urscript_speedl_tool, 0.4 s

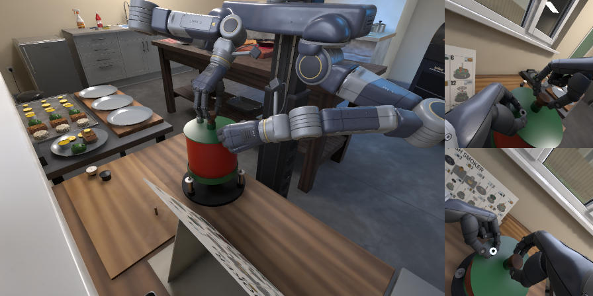R -35 298 629, 0 100 -1, -69 -1 -73, 26, tips 15 25 124, 24 66 125, 6 66 125, -10 42 56, -22 41 51. L 3 339 582, -39 50 78, 89 0 45, 5, tips 16 -31 124, 16 -57 126, 7 -45 63, -10 -43 56, -22 -42 51. Base. Camera 582, 0 56 83, 100 0 0

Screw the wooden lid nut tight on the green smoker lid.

speedl(in_tool([0.000, 0.000, 0.001, 0.02, 0.00, -1.01]), a=5) # right
rq_move(166) # right
set_thumb([0.001, -0.033, 0.006]) # right
set_index([0.002, 0.023, 0.003]) # right
set_middle([0.000, 0.021, 0.003]) # right
set_ring([0.000, -0.004, 0.000]) # right
set_little([0.000, 0.000, 0.000]) # right
speedl(in_tool([0.000, 0.000, 0.000, 0.00, 0.00, 0.00]), a=5) # left
rq_move(255) # left
set_thumb([0.000, 0.000, 0.000]) # left
set_index([0.000, 0.000, 0.000]) # left
set_middle([0.000, 0.000, 0.000]) # left
set_ring([0.000, 0.000, 0.000]) # left
set_little([0.000, 0.000, 0.000]) # left
set_base([0.000, 0.000, 0.000])
